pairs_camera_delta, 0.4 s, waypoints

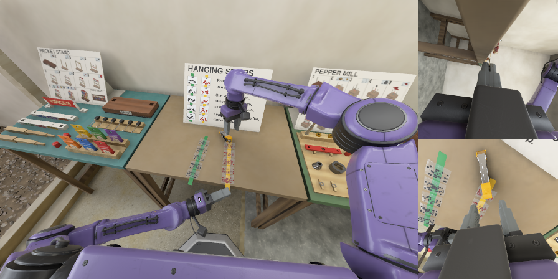R 99 -46 618, 3 69 73, 89 -36 30, 40. L 67 205 540, 92 -29 24, 0 -65 -76, 2. Base. Camera 1307, 0 -64 -76

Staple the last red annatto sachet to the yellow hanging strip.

R: position x=-2 y=+37 z=+48 rotation rx=-0.3 ry=+0.0 rz=+0.1 grip=+6 | L: position x=+0 y=+0 z=+0 rotation rx=-0.1 ry=+0.1 rz=-0.1 grip=-2 | base forward=+0 left=+0 turn_left=+0.0
